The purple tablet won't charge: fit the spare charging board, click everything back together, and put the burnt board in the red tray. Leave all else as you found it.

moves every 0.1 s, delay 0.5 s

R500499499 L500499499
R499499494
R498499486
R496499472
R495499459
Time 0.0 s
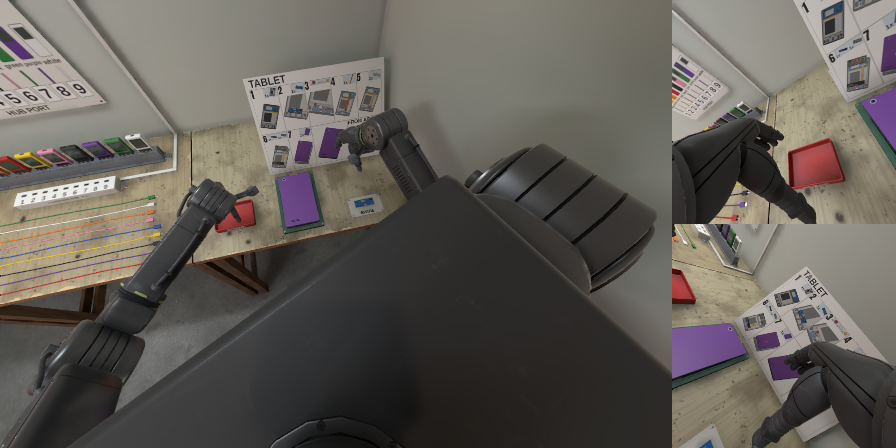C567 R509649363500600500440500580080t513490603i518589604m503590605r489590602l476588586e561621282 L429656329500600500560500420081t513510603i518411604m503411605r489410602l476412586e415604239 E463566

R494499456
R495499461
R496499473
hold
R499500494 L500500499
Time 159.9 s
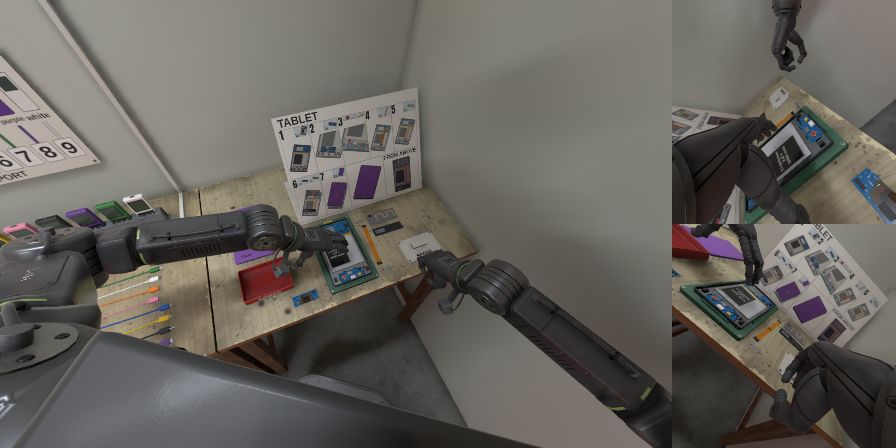C555 R550649316498600504464496593003t514528590i515551592m505536562r492534556l482532550e606606234 L486647324503600501406503465081t513527593i518396595m503395596r490395592l476402578e395586289 E513554

R468517534 L447507537i500501500
R480519521 L450507539t500498501i500501500
R491514509 L453507540t500501499i500499500m500499500
L458507539t499500500i500499500
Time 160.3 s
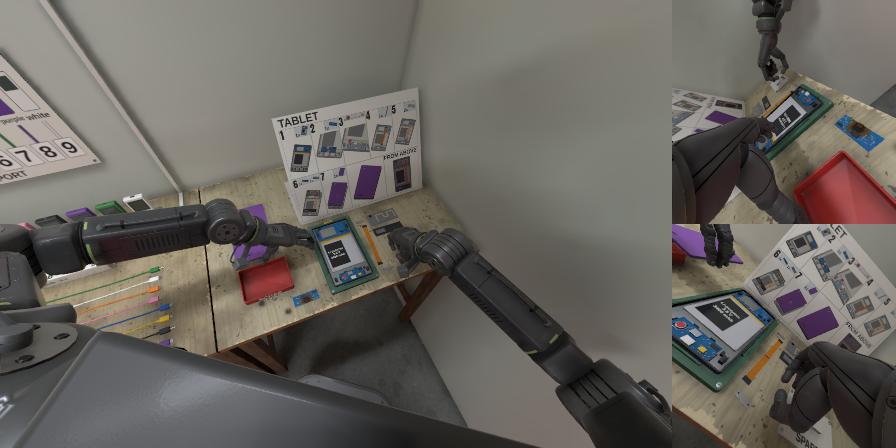C555 R535652334498600503464496593003t514528590i515551592m505536562r492534556l482532550e590612251 L465648328501600498406501465081t513525594i518398596m503398597r490397594l476402577e387576283 E513554

R500503500501500500500 L467506532
L477504523
L487502513
hold
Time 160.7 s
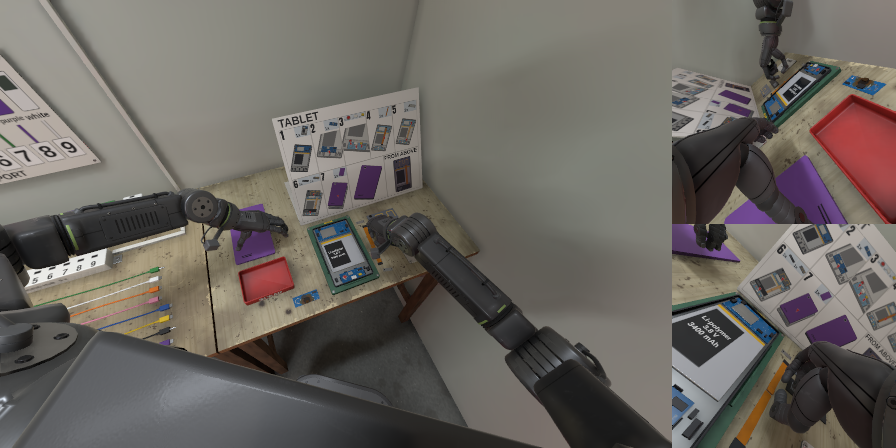C555 R526657343498600504464496593003t514528590i515551592m505536562r492534556l482532550e581613258 L450651340501600498406501465081t513523596i518399596m503398597r490397594l476401577e386574282 E513554

L498500501500500501500
hold
hold
R501499499 L501499499
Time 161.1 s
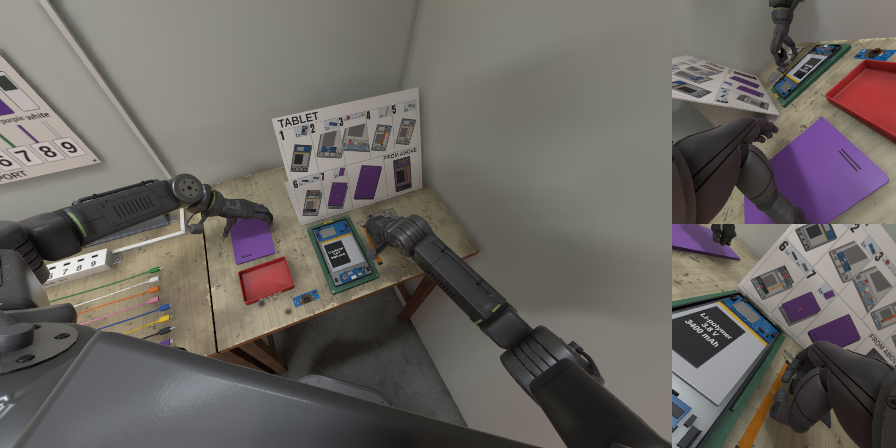C555 R526658343498600504464495593003t514528590i515551592m505536562r492534556l482532550e579614259 L439653350502600498406501465081t512524596i518398596m503397597r490397594l476401577e388577284 E513554

hold
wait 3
R501499499
L502499498
hold
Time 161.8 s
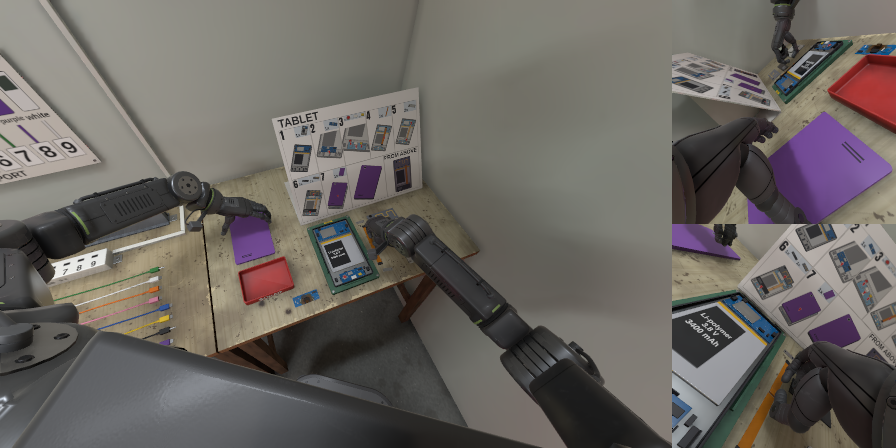C555 R526658343498600504464495593003t514528590i515551592m505536562r492534556l482532550e579614259 L438653351501600497406500465081t512524596i518398596m503397597r490397594l476401577e389578285 E513554

R501499498
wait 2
R501499499
hold
R501500499500502500500
R501501499500504500500
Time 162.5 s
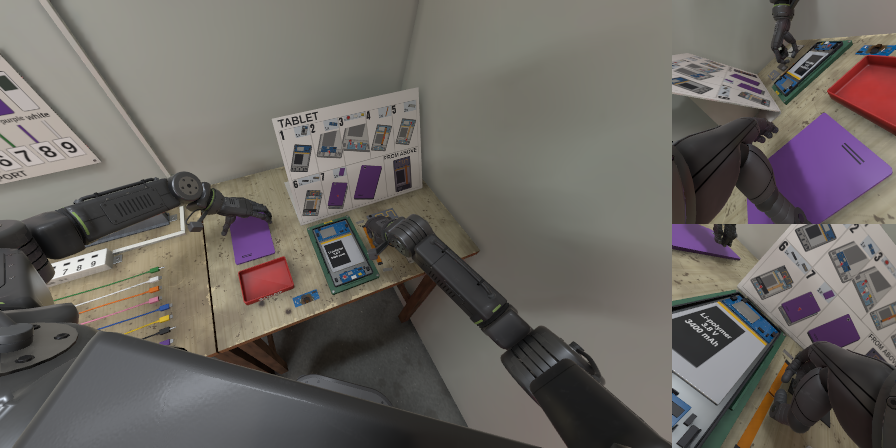C555 R526658343498600504464495593003t514528590i515551592m505536562r492534556l482532550e580614259 L438653351501600497406500465081t512524596i518398596m503397597r490397594l476401577e389578285 E513554

R501501498500506500500
R501502498500506500500
R500505498500505500500
R500508498500504500500
R501510499
R501509499
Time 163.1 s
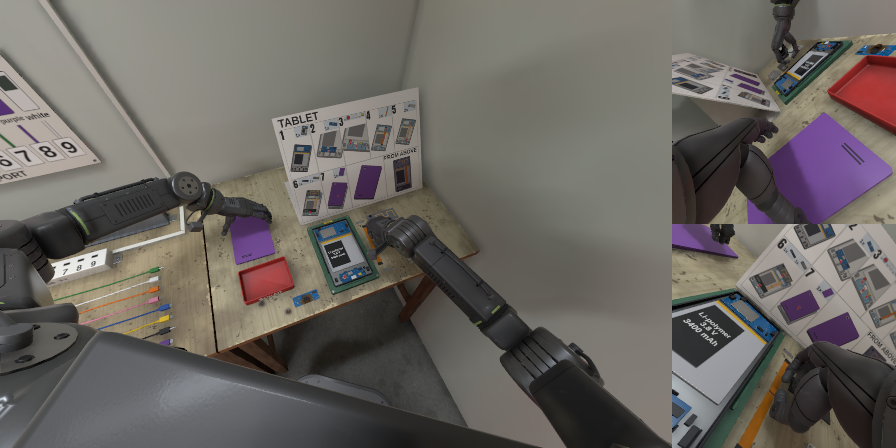C555 R526659343499600504467496594003t514528590i515551592m505536562r492534556l482532550e579614258 L438653351501600497406500465081t512524596i518398596m503397597r490397594l476401577e389578285 E513554

R501506499
hold
hold
hold
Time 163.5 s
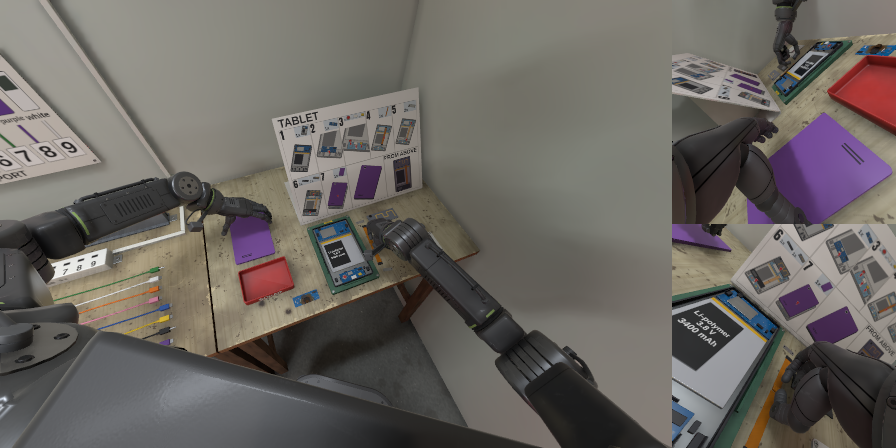C555 R526660343499600504472496596003t514528590i515551592m505536562r492534556l482532550e578615257 L438653351501600497406500465081t512524596i518398596m503397597r490397594l476401577e389578285 E513554

Rt500503500i500496500
Rt500505500i500495500
Ri500495500
Rt500504500i500494499
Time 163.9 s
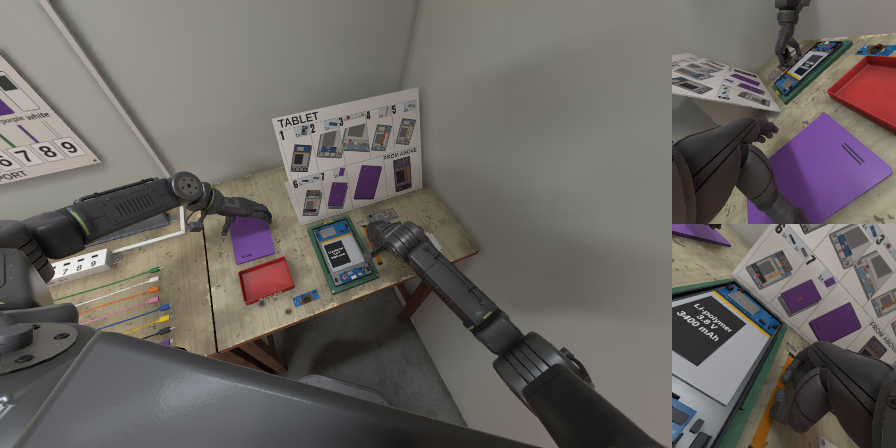C555 R526663343499600504473496596003t514528590i515551592m505536562r492534556l482532550e577616257 L438653351501600497406500465081t512524596i518398596m503397597r490397594l476401577e389578285 E513554

Rt500500499i500498498
Rt501502498i501495497m500501499r500500499l500501499
Rt501505496i501493495m500500497r500500497l501500498
Rt501506496
Rt501507496m500500497l501501498
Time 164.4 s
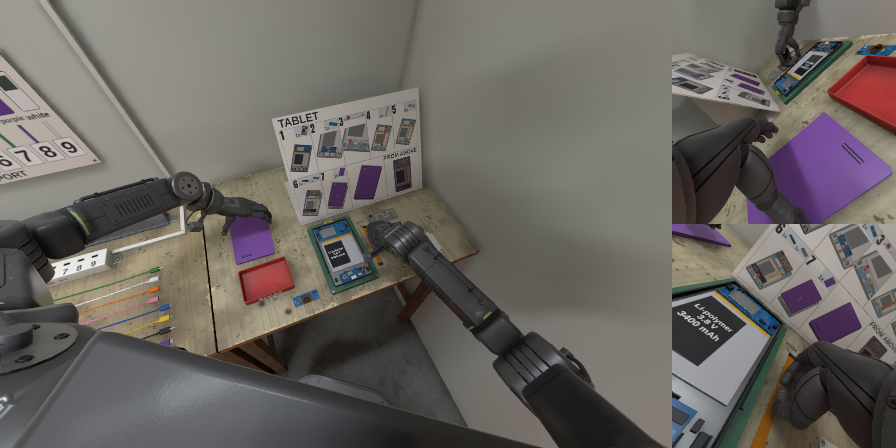C555 R526663343499600504473496596000t514531591i515547593m505536562r492534556l482532550e577616257 L438653351501600497406500465081t512524596i518398596m503397597r490397594l476401577e389578285 E513554

Rm500500497r500500498l501500498
Rr500500498
Rm500500497r500500498l500500498
hold
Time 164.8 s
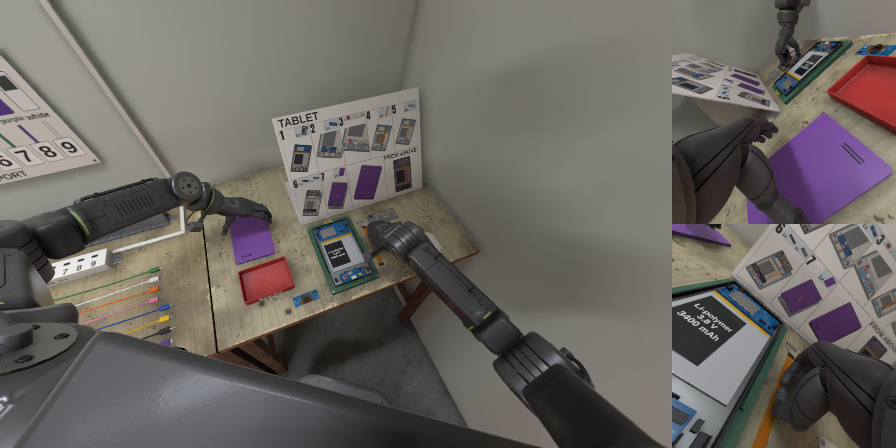C555 R526663343499600504473496596000t514530590i515547592m505536559r492534553l482533548e577616257 L438653351501600497406500465081t512524596i518398596m503397597r490397594l476401577e389578285 E513554

Rm500500498r500500498l500500498
hold
Ri501493497m500501498r500500498l500501498
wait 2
R501494499r500501499l500501500
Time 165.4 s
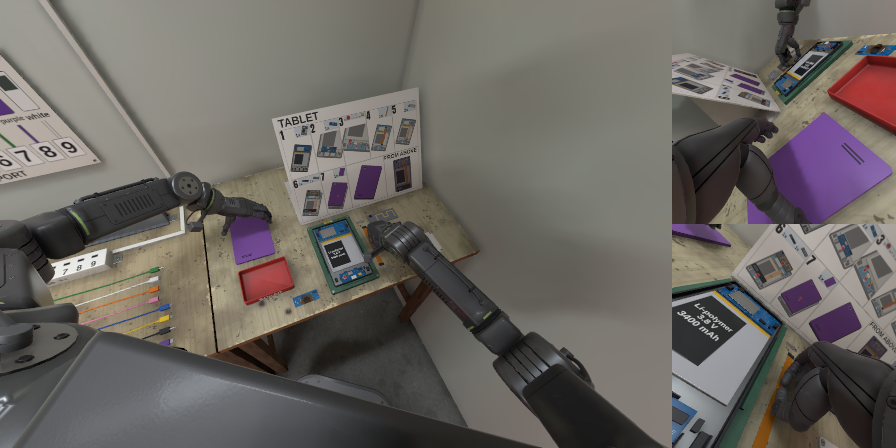C555 R526663343499600504473496596000t514530590i515547592m505536555r492534550l482533545e577616257 L438653351501600497406500465081t512524596i518398596m503397597r490397594l476401577e389578285 E513554

R499488498
R493478496
R483471493500499500500e499496507
R469476487500497500500t501508496m500501500r499501499
R459486483500495500500
